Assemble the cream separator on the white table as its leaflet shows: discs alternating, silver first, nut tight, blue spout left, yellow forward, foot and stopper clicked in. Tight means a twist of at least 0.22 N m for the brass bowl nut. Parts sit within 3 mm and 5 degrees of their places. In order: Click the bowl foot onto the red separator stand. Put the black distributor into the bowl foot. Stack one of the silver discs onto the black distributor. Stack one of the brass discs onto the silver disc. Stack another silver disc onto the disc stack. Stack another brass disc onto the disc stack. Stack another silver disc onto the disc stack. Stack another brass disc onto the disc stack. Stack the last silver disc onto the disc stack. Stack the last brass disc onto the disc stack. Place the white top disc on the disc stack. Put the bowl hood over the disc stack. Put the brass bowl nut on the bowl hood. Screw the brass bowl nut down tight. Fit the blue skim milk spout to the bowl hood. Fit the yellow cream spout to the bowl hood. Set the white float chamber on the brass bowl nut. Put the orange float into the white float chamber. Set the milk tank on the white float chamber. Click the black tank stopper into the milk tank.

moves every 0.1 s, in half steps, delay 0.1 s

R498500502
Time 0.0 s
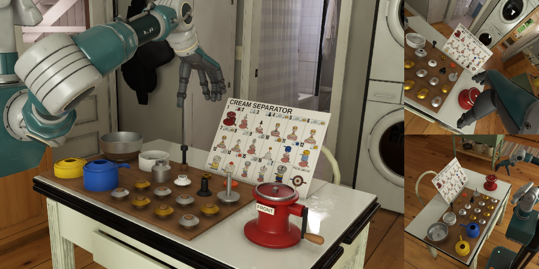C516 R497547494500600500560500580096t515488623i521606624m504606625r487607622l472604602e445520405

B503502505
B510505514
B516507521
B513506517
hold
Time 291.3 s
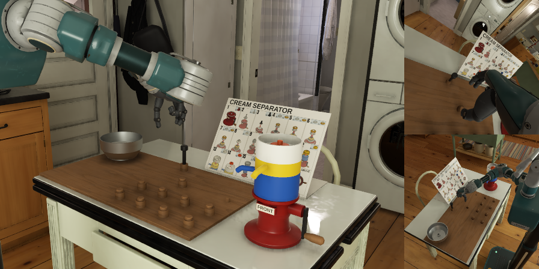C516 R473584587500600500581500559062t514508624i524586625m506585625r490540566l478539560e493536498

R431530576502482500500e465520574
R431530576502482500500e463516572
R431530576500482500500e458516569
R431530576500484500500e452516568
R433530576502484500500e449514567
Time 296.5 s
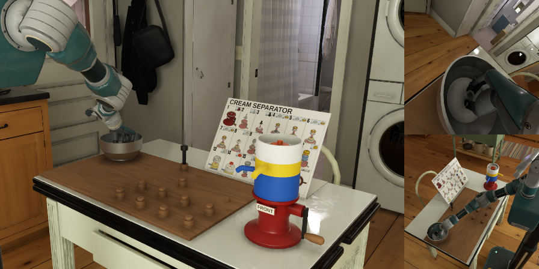C516 R420629647500600500545500589017t515530624i523562625m506562625r490540557l479540552e436551550

R545426445500512500500i498486495m500487494r500502499l500501499e598488461
R556428432500514500500e597486455
R560436430500516500500e588486449
R560440428500516500500e579488446
R560442428498516500500e573486445
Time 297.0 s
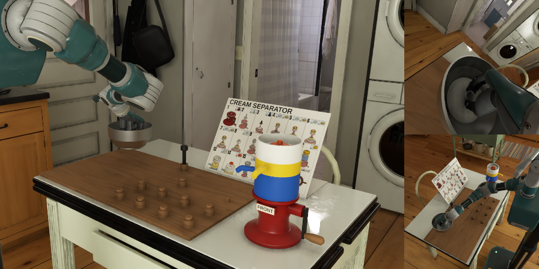C516 R431613635500600500554500584017t514530624i524562625m507562625r490542556l478542551e460549539

R562444427498516498500e567482445
R564446427500516498500e562480441
R563446425500516500500e558480438
R563448423498518500500e553478435
R563450423498518500500e549476434
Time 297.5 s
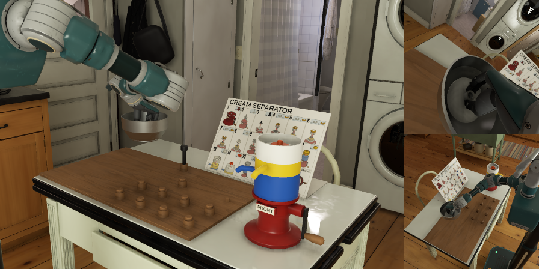C516 R450598613500600501567499574017t514530624i524562625m507562625r490543556l478542551e479545522

R563450425500516500500e546472432
R563452425500516498500e542472429
R563452423498518498500e537470428
R562454421498518500500e535468424
R565456423500516500500e530466421
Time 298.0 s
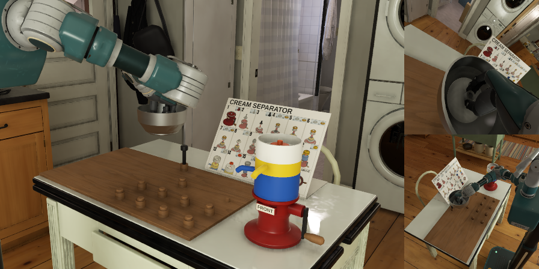C516 R467587594500600500577500564017t514530624i524562625m507562625r490543556l478542551e491538503

R565456423500518500500t505526490e525464418
R563458423500518500500e519460419
R563460423500518498500e517456415
R565460423500516498500e508460415
R564460421498516500500e502458416
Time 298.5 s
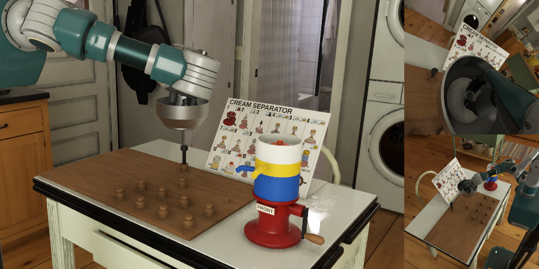C516 R485577573500600501587500550017t515530624i524562625m507562625r490543556l478542551e497528480

R564462421498518500500e499454417
R564464421500518500500e492452416
R564466421500518500500e486454417
R564468421500518498500e482456424
R566470420500518498500e478454427
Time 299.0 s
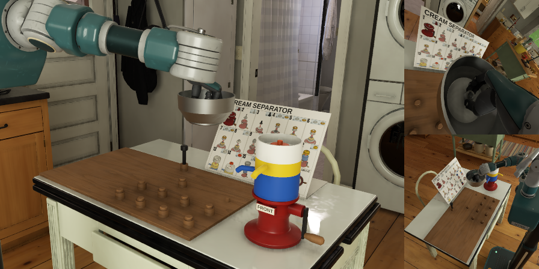C516 R506567549500600500594500533017t515530624i524562625m507562625r490543556l478542551e496516457

R566472418500518500500
R566474418500518500500
R566478418500518498500
R566480418500518498500
R566484418500518500500
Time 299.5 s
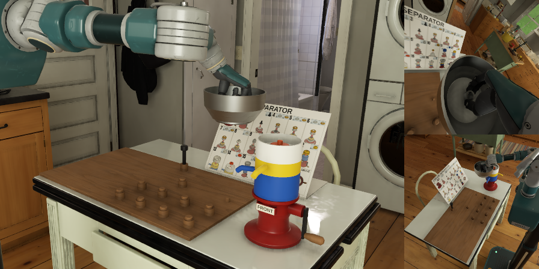C516 R523561529500600500598500518017t515530624i524562625m507562625r490543556l478542551e489504439

R566488418500518500500
R564496421500518498500
R559502426500518498500
R547506438500514500500
R536510453500510498500
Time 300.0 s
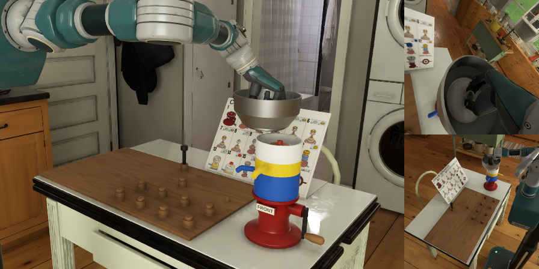C516 R544560506500600500600500500017t515530624i524562625m507562625r490543556l478542551e482497430

R523508469500506498500
R511504484500504498500
R502500491
hold
hold
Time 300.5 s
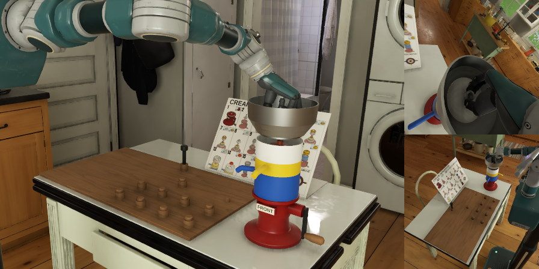C516 R551563498500600500600500494017t515530624i524562625m507562625r490543556l478542551e481495429

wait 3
R496496501
R494496503
hold
hold
R496494499
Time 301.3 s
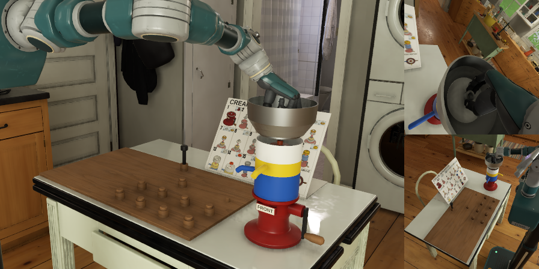C516 R550563498500600500600500494017t515530624i524562625m507562625r490543556l478542551e481495429

hold
R496498499
R496510499
R496520499
R496518501
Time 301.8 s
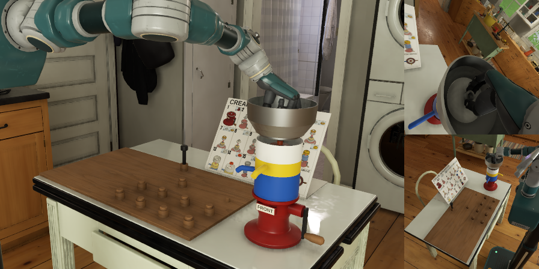C516 R550563498500600500600500494017t515530624i524562625m507562625r490543556l478542551e481495429

R496510503
R496504503
hold
R496500501
R496500499
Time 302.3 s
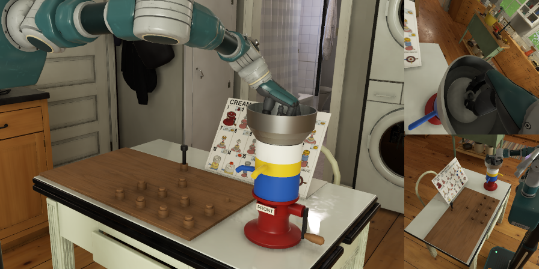C516 R550567499500600500600500494017t515530624i524562625m507562625r490543556l478542551e482496430

hold
hold
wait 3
R498494500
hold
R496494503
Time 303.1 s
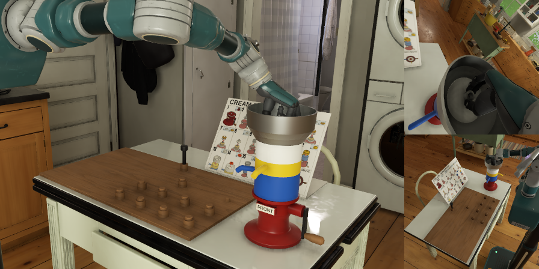C516 R550567498500600500600500494017t515530624i524562625m507562625r490543556l478542551e482496430

R496496503
R498496502
hold
R496496499
hold
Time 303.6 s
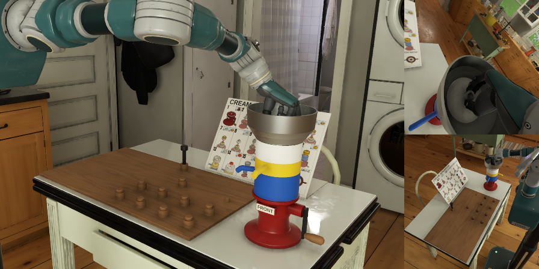C516 R550567499500600500600500494017t515530624i524562625m507562625r490543556l478542551e482496430

R495498497
hold
R498498498t503526490i498487496m499486494
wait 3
R496498501t502514496i499493498m499493497
Rt501500500i499500500m500499500
Rt500499500i500501500m500501500
Rt500499500i500502500m501502500
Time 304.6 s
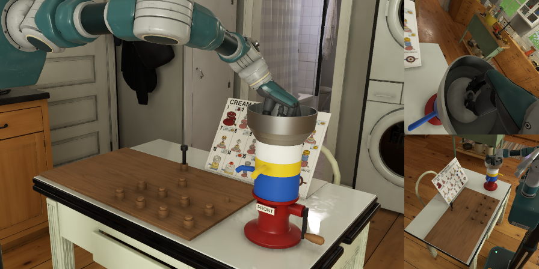C516 R550567499500600500600500494019t515529624i524563626m506563625r490543556l478542551e482496430

Rt500499500i500502500m500502500
R496494501t500498500i500503500m500503500
R496474501t500492500i500508500m500509500r500500503l500499503
R496450501t500488500i500513500m500514500r500499504
R491428504500500502500m500511500r500498507l501498506
R486414513500498502500i499506500l500499504e497502496
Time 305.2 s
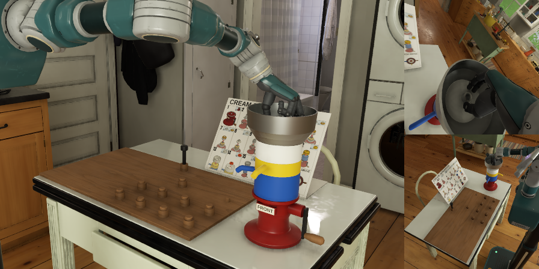C516 R550562499500600500600500494036t515521624i525572626m506573626r490542558l478541553e482495430

R476416537500494500500r500500504l500500503e507516507
R462428560500490500500r500500502l500500502
R452454580500488500500r500500502
R448482591500486500500
R447504596500486500500r500500502l501500501
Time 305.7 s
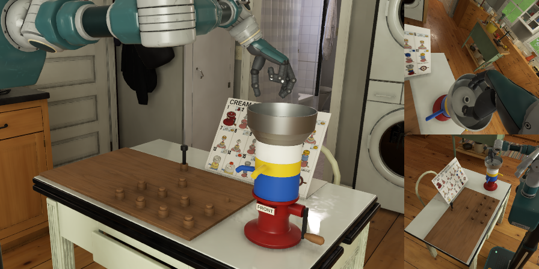C516 R543543511500600500600500501048t515515624i524578626m506578626r490541564l478540558e485499433

R444518594498486502500
R446528592498486502500
R446534590500486500500l500499501
R447538587500486500500r500499500
R447542587500486500500
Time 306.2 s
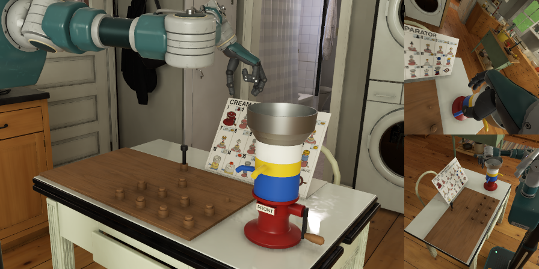C516 R529548537500600500599500514048t515515624i524578626m506578626r490541566l479539559e494509450

R449548585500486500500
R449550585502486500500e512532565
R450550583502488500500
R452550582500488500500
R450556581500488500500
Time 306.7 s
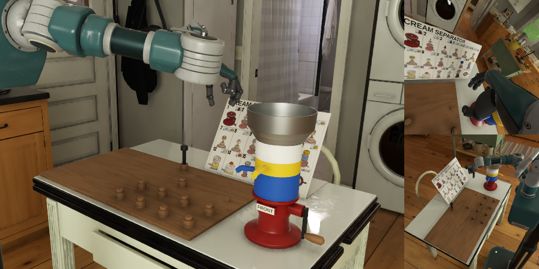C516 R515561560500600500596500527048t515515624i524578626m506578626r490540566l478539560e498520470

R452558580500488498500
R452558580500488498500
R454558578502488500500
R453562576502488500500
R453564576502488500500e478532567
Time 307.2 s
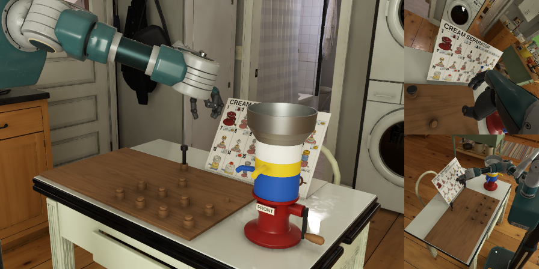C516 R503577583500600499593500538048t515515624i524578626m506578626r490540566l478539560e496531490

R455564576500488500500
R457564573500488500500
R458566569502488500500
R461564562502490498500
R468554549502492500500
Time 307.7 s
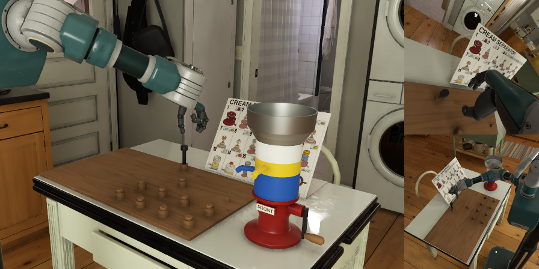C516 R491595603500600499588501548048t515515624i524578626m506578626r490540566l478539560e488541509

R476544537502494500500
R486530521
R490518510
R495506505
hold
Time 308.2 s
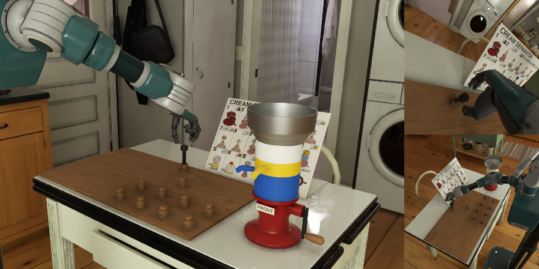C516 R485606612500600500585500552048t515515624i524578626m506578626r490540566l478539560e481546517

R498498500
hold
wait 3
R499500496e504492501
Re504492501
hold
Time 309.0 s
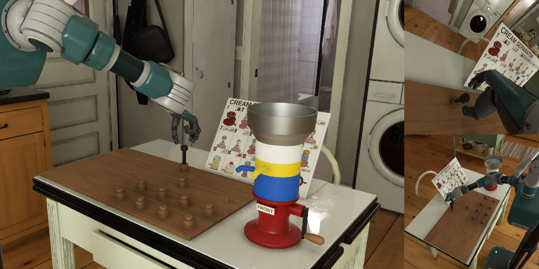C516 R485606612500600500585500552048t515515624i524578626m506578626r490540566l478539560e481545517

hold
R496514499t500506500i500494500m500494500
R497528496t500511500i500488500m500488500
R497528496t500512500i500487500m500488500
R496520499500498500500t500511500i500493500m500489500
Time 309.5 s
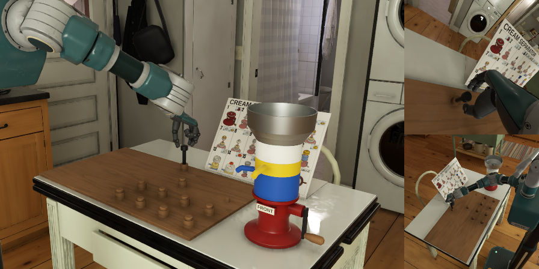C516 R485610612500600500585500552033t515522624i524570626m506570626r490540566l478539560e481546517

R496510499t500503500i500495500m500494500
Rt500499500m500499500
Rt501503499i500495499m500499499r500500499l500500499
Rt501509497i499495498m500498498r500500497l501501498
Rt501512497i499495498m500496498l501501497
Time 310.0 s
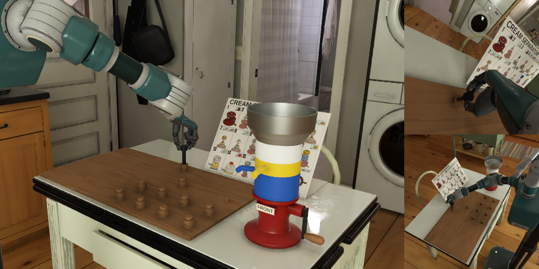C516 R485612612500600500585500553022t515526624i524563626m506564625r490540566l478539559e480547517

Rr500500497
Ri499493499m500495499r500500497l501500498
Ri499493498r500500497l500500498
Rr500500497l500500498
Rr500500497l500500498
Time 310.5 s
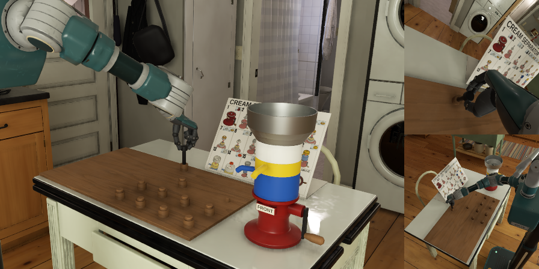C516 R485612612500600500585500553020t515528624i524563626m506563625r490540561l479540555e480547517

hold
Rr500501497l500501498
hold
hold
R498484500r499501499l500501498
R498470500
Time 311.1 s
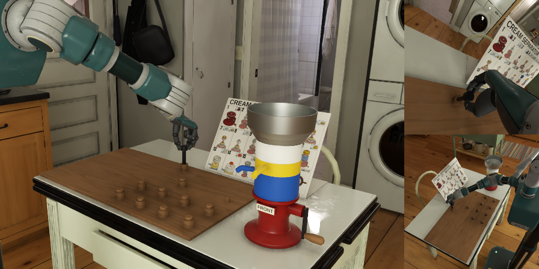C516 R485612612500600500585500553020t515527624i524563625m506563625r490541557l478541552e480547517

R498462500
R498462498t502511498r500502499
R499458496
R501450494
R507432482500502500500e524470487
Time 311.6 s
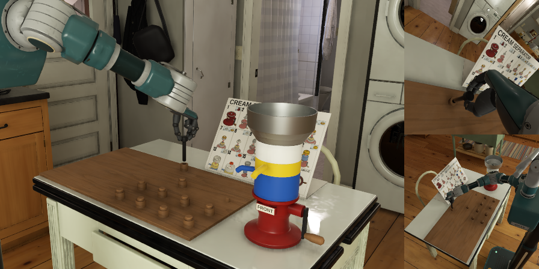C516 R486601611500600500585500553020t515527624i524563625m506563625r490543556l478541551e482544516

R514416469500504500500e532462476
R522412455500506500500e534462463
R527412448500506500500
R530416443498506500500
R531420439498506500500
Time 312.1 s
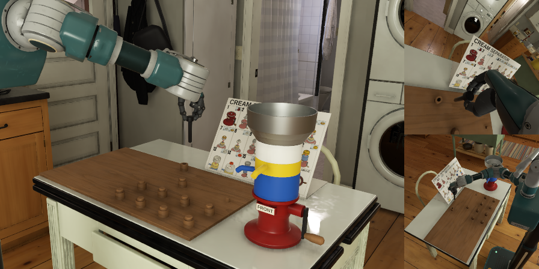C516 R492579601500600501587499549020t515528624i524563625m506563625r490543556l478541551e491535508

R533422437500506500500
R534424433500508500500
R534426431498508500500e521458441
R536428430498508500500
R538432430498508500500
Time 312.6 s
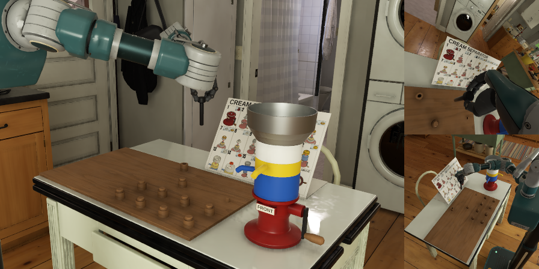C516 R502559583500600500591500542020t515527624i524563625m506563625r490543556l478541551e497525492

R537434428500508500500
R537436426500508500500
R538436424500508500500
R538438424500508500500
R540442423498508500500
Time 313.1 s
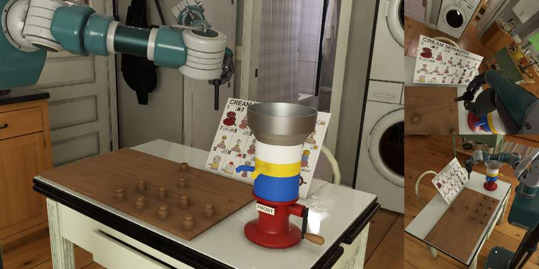C516 R514541562500600501594500535020t515527624i524563625m506563625r490543556l478541551e499516474

R542446421498508500500
R542448419500508500500
R541452417500510500500t500511497m500495498
R543456417500510500500
R545462414500510500500
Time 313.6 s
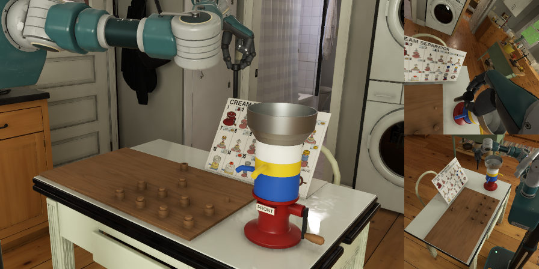C516 R527528540500600500596500527020t515528624i524563625m507563625r490543556l478541551e496508456

R546466412500510500500
R546476410500510500500
R546486410500510498500
R546502410500510498500
R545520414500510500500
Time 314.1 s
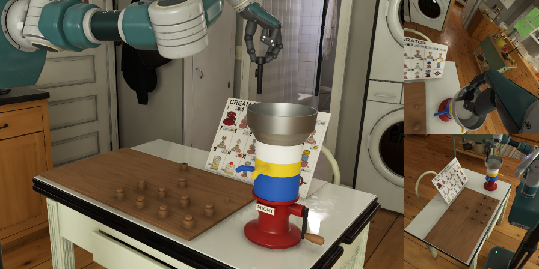C516 R541522516500600500598500518020t515527624i524563625m507563625r490543556l478541551e488501439

R539540425500508500500e464482452
R531554439500506498500
R521556459500506498500
R510550476
R504534489
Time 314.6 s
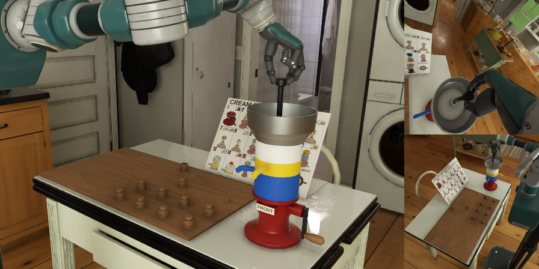C516 R550535500499600500599501512020t515527624i524563625m507563625r490543556l478541551e480496427

R499520494
R497508496
hold
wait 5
R496498503
hold
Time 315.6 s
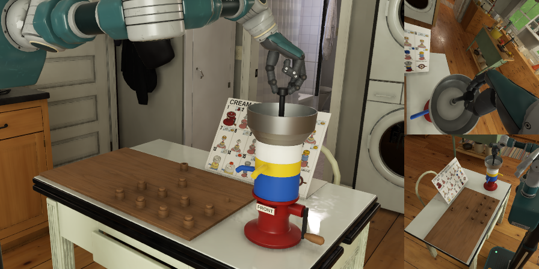C516 R551539498500600500599500512020t515527624i524563625m507563625r490543556l478541551e478495426

hold
hold
R498504498498500500500
R500514498494500499500
R498524498
R496528499t502511497i499494499
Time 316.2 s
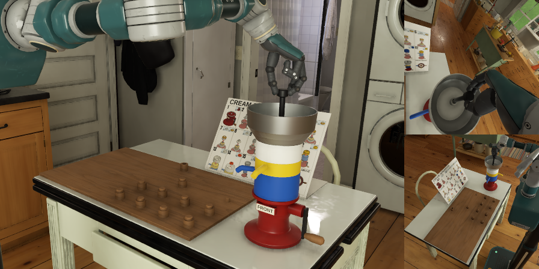C516 R551541498500600498599500512020t515527624i524563625m507563625r490543556l478541551e479496427

R496522499
R498516498
hold
hold
R496498501
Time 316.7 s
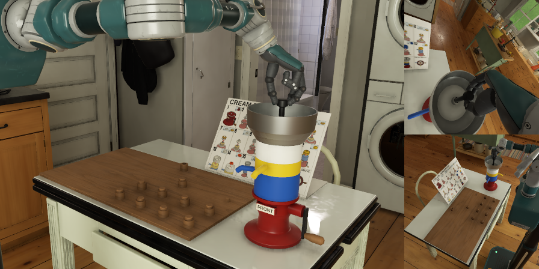C516 R551546498500600497599500512020t516528624i524564626m507563625r490543556l478541551e479495427

hold
hold
R496510499t502520494i498489496m499491496r500500501l500500501
R498520498t503532487i497482494m499485493
R498526498t504537483i497480492m499483491
R498534500i497480492m499482491
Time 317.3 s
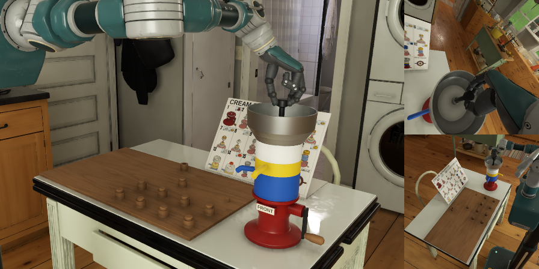C516 R551547498501600498599499512019t515529624i524563626m506562624r490543557l478541551e479495426

R498534500i497479492m499482492r500500499
Rl501500499
hold
hold
R498518500
R498504500
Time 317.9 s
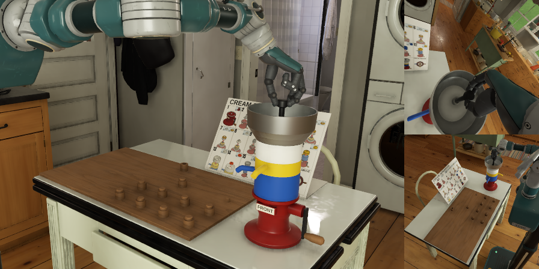C516 R551547498501600498599499512018t515529623i525562625m506562624r490543556l478541551e479495426

R498496500
R496490501
R494490501
Rt504534486i496482493m499485493
R494492501t504537484i496480492m499483492
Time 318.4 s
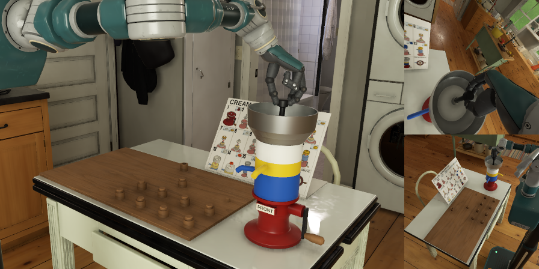C516 R551547498500600497599501512018t515529623i525562626m507562625r490543556l478541551e479495426

hold
Rt504536484
Rt505535485i495481493
Rt505534486i495482493m498484492
Rt505533486
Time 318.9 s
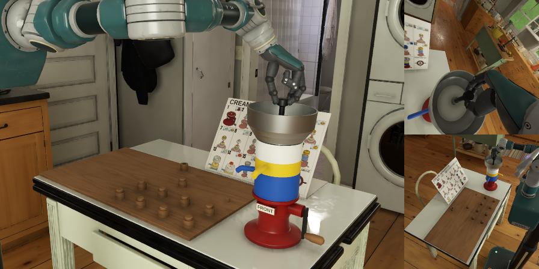C516 R551546498500600497599500512018t515529624i525562626m507562625r490543556l478541551e479495426

Rt504532487
hold
hold
R496500501
R496504501
hold
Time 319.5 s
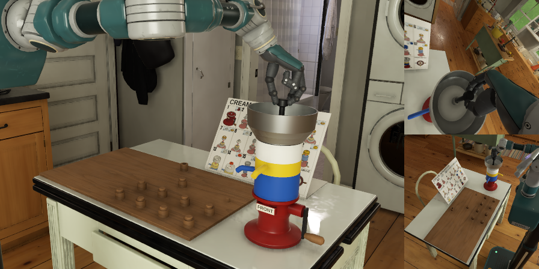C516 R551547498500600497599500512018t515529624i525563626m506562625r490543556l478541551e479495427

R496500501
Rt503526491i497485495m500489495l500501500
Rt503524492i497487495m500490495
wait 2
Rt502520494i498489497m500491497
Rt501507498i500496499m500497499
R496498501t500499500i500501500m500501500
R496494501t500499500i500501500m500501500
R496478501t500498500i500502500m500502500
R496458501t500498500i500502500m500502500
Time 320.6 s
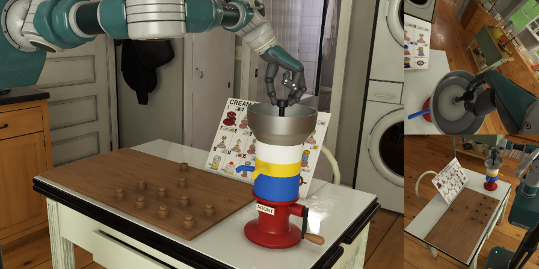C516 R551546499500600497599501512023t515526624i524565626m506564625r490543556l478542551e479495427

R496438499t500495500i500506500m500505500r500499501l500499501
R496424499t500491500i500511500m500511500r500497503l501497503
R496422499t500487500i500515499m500515500r500498506l501497506
R496430501t500487500i500514499m500515500r500499504l500499504
R496448501r500500503l500500502
